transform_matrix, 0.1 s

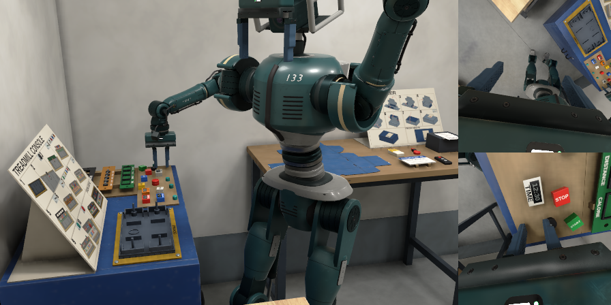R 148 -520 928, 1 -1 -100, 82 -57 2, 31. L 378 174 1385, 0 0 -100, 0 -100 0, 110. Base. Camera 1128 798 1472, -68 -67 -30, -70 72 -2
right matrix: 0.575 0.818 0.015 0.148 0.818 -0.575 -0.012 -0.520 -0.001 0.019 -1.000 0.928; gripper: 0.031
left matrix: 1.000 0.000 0.001 0.378 0.000 -1.000 -0.001 0.174 0.001 0.001 -1.000 1.385; gripper: 0.110
base: 0.000 0.000 0.000

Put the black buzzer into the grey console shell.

right matrix: 0.564 0.826 0.004 0.148 0.826 -0.564 -0.003 -0.521 0.000 0.005 -1.000 0.941
left matrix: 1.000 0.001 0.000 0.379 0.001 -1.000 0.000 0.172 0.000 0.000 -1.000 1.385
